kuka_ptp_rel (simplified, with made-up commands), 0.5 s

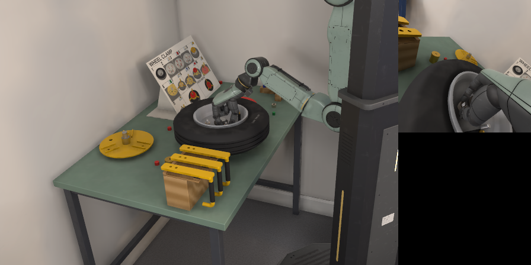R joints -24 -8 121 15 -79 -22, 431 229 845, 0 0 -100, 67 74 0, 4, tips 13 40 148, 23 70 149, 8 54 76, -14 51 68. Torso joints 669. Base. Camera -956 907 1647, 82 -33 -47, -42 -91 -8

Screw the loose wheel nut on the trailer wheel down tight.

PTP_REL {A1 -0.08, A2 -0.01, A3 0.02, A4 -0.07, A5 0.01, A6 0.07}
GRIP(6.6)
SET_thumb({thumb_x -13.0, thumb_y -27.4, thumb_z 8.1})
SET_index({index_x -2.7, index_y 23.4, index_z 9.1})
SET_ring({ring_x 0.0, ring_y -1.1, ring_z 0.0})
